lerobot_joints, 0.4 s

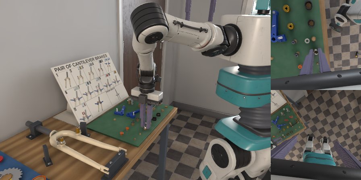R joints 150 -8 -115 61 -24 98 -120, 365 73 470, 0 0 -100, 0 -100 0, 128. L joints 53 115 -96 137 69 -53 -21, 172 434 32, 0 0 -100, -76 -65 0, 16. Torso joints 386. Base. Camera -550 754 513, 87 -32 -37, -34 -94 1
{"right_j1.pos": 149.8, "right_j2.pos": -8.3, "right_j3.pos": -114.6, "right_j4.pos": 60.8, "right_j5.pos": -24.1, "right_j6.pos": 97.7, "right_j7.pos": -120.2, "right_grip.pos": 100, "left_j1.pos": 53.4, "left_j2.pos": 115.3, "left_j3.pos": -95.8, "left_j4.pos": 137.4, "left_j5.pos": 69.5, "left_j6.pos": -52.7, "left_j7.pos": -21.4, "left_grip.pos": 12, "t1.pos": 386.5, "forward.pos": 0.0, "left.pos": 0.0, "turn_left.pos": 0.0}

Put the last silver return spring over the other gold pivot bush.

{"right_j1.pos": 149.8, "right_j2.pos": -8.4, "right_j3.pos": -114.6, "right_j4.pos": 60.7, "right_j5.pos": -24.1, "right_j6.pos": 97.7, "right_j7.pos": -120.2, "right_grip.pos": 100, "left_j1.pos": 53.8, "left_j2.pos": 120.3, "left_j3.pos": -91.1, "left_j4.pos": 134.7, "left_j5.pos": 79.1, "left_j6.pos": -54.3, "left_j7.pos": -29.8, "left_grip.pos": 0, "t1.pos": 386.5, "forward.pos": 0.0, "left.pos": 0.0, "turn_left.pos": 0.0}
